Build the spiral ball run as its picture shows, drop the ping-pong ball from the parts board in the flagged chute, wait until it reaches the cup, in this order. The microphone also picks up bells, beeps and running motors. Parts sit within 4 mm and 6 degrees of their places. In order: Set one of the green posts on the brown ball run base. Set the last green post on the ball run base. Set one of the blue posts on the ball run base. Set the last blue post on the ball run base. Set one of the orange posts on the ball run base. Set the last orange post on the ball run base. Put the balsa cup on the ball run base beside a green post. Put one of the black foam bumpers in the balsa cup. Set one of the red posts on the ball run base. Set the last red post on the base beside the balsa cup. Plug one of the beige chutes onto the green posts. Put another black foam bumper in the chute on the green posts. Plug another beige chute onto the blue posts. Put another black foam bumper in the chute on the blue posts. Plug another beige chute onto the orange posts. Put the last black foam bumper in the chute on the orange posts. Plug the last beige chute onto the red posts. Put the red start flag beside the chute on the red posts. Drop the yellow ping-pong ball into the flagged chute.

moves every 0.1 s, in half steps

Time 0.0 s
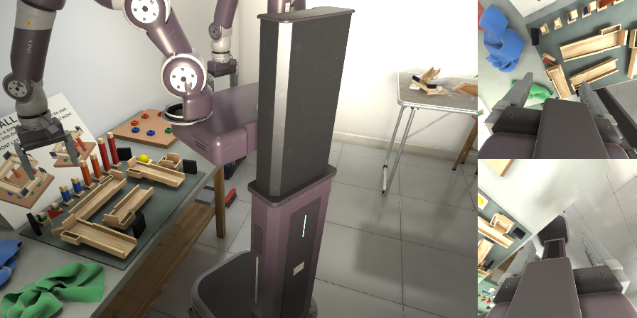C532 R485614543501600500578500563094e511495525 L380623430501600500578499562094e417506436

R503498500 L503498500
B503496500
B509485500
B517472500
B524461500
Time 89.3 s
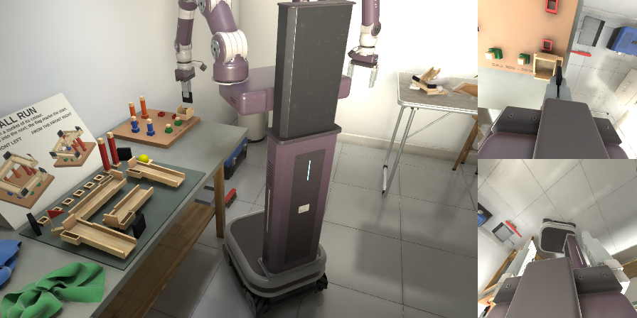C532 R632623603500600499570500428094e609501589 L440645621500600499537501593007e459527589

L499528504
L500526497
L500516497
hold
L500498500
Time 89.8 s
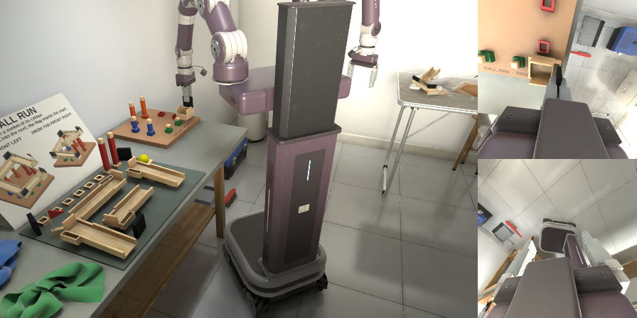C532 R632623603500600499570500428094e609501589 L440650621500600500537500593007e458532591

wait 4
L500498497
hold
hold
hold
L500500497
L499502494
L499502492
L497502490
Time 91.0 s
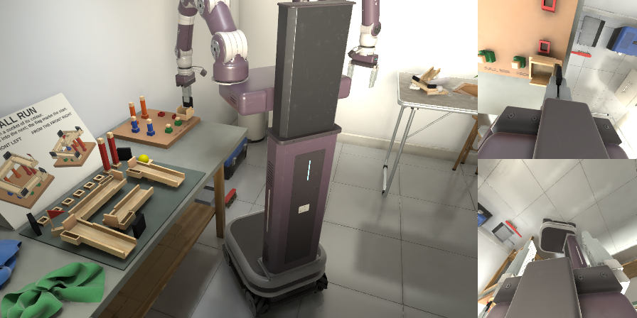C532 R632623603500600499570500428094e609501589 L440650620500600500537500593007e458532591

L497504493
L500508497500502500500
L501510498
L500510497
L500510497
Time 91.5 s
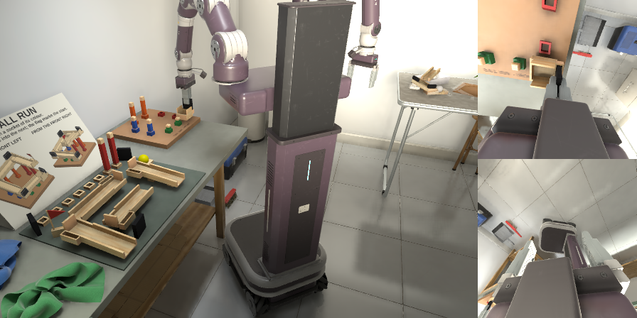C532 R632623603500600499570500428094e609501589 L439653620500600500538500592007e457533591

L500510497
L498510499
L498510499
L500510497
hold
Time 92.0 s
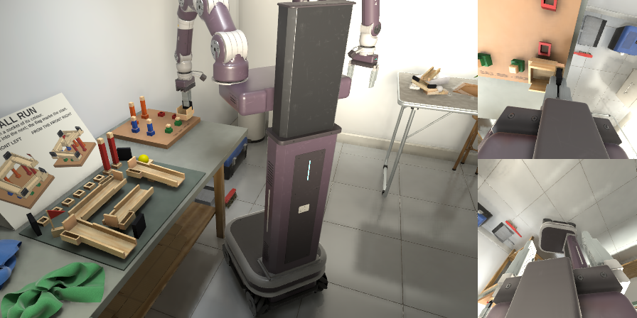C532 R632623603500600499570500428094e609501589 L439656620500600500538500592007e456536592

hold
hold
L501500498500500500519
L500496500
L500478500
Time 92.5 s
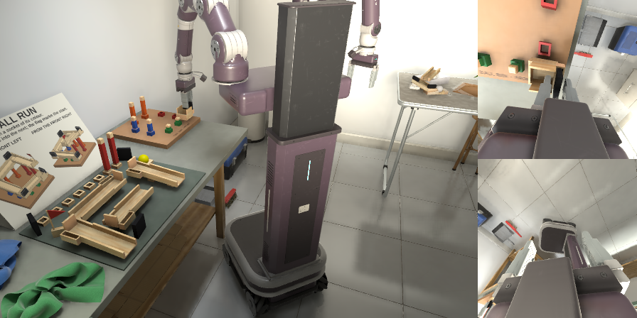C532 R632623603500600499570500428094e609501589 L439656620500600500538500593026e456536592

L500456497
L499442492
L493440483
L477456454
L462476423
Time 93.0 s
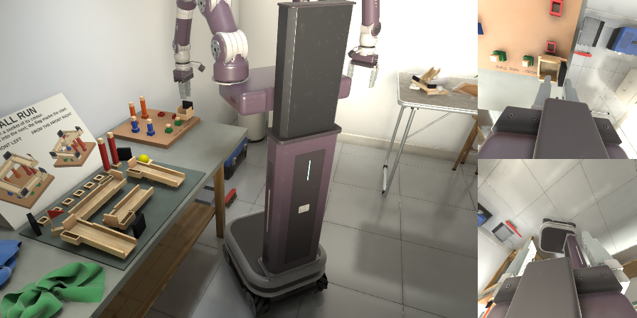C532 R632623603500600499570500428094e609501589 L437643615500600500538500592026e457525585

L454488407498498499500
L450490402498498499508
L450490402
L451490400
L453490402
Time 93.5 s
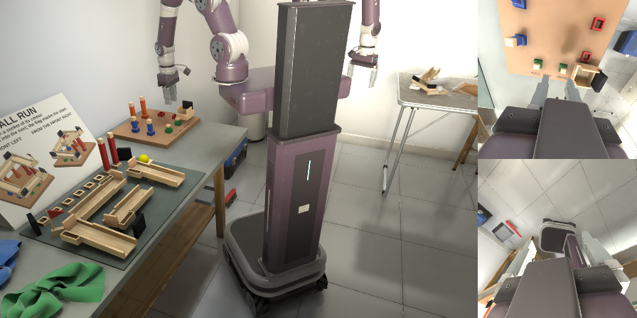C532 R632623603500600499570500428094e609501589 L425640591501600501537499593034e448520571

L451488400
L450488402
L452490403
L451490400
L451490400
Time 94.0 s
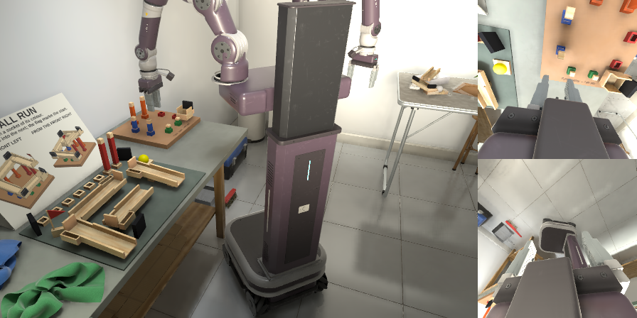C532 R632623603500600499570500428094e610501589 L412638566501600501537499593034e441518554

L450488402496498502500
L452488403
L450488402
L452490403
L450490402
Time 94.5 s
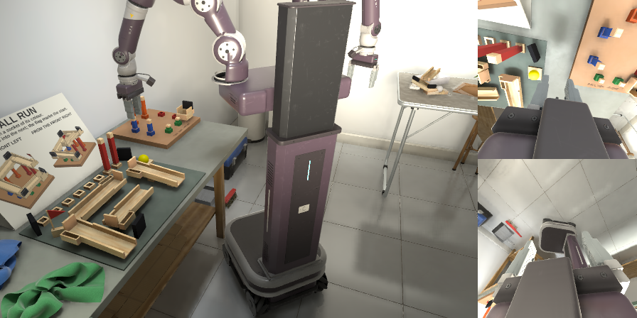C532 R632623603500600500570500428094e610501589 L399635541500600501537499593034e437518538

L451490400
L450494402
L450498402
L452502403497498500500
L452504406
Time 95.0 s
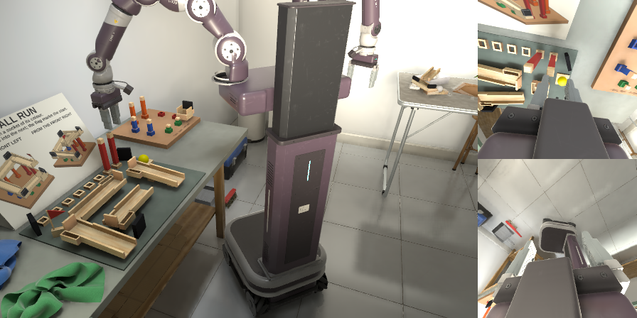C532 R632623603500600500570500428094e610501589 L386634516501600501536499593034e431523524

L462508426
L474508447
L486504472
L495502489
hold
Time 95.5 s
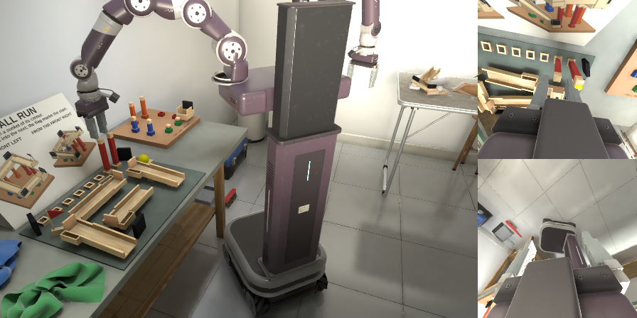C532 R632623602500600500570500428094e609501589 L380635504500600500536500593034e428529517

hold
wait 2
L500498503
L502498504
hold
hold
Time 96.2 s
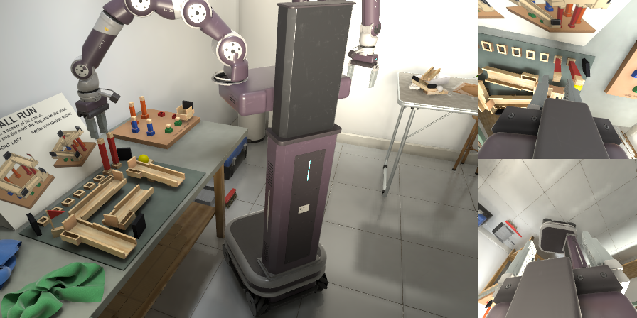C532 R632623603500600500570500428094e609501589 L380636504500600500536500593034e428529517

hold
L498512499
L497524500
L497532500
L499532502
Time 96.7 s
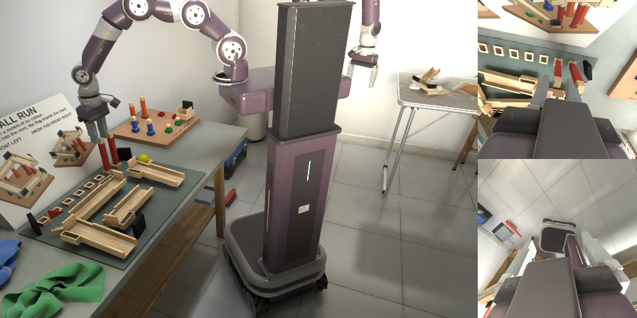C532 R632623602500600500570500428094e609501589 L379641504500600500536500593034e427532517

L502532501
L502528501
L500516500
hold
hold
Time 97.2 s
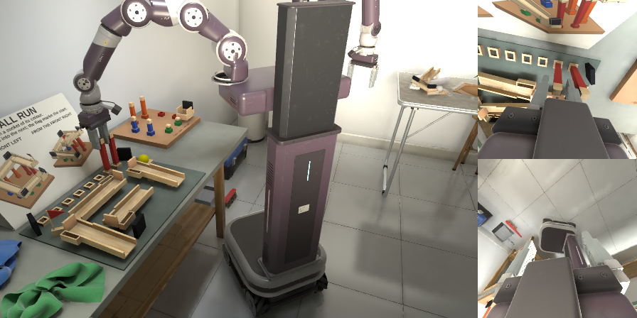C532 R632623602500600500570500428094e609501589 L379646504500600500536500593034e425536517

L502498501500498500466
hold
hold
hold
L502494501
L502476501
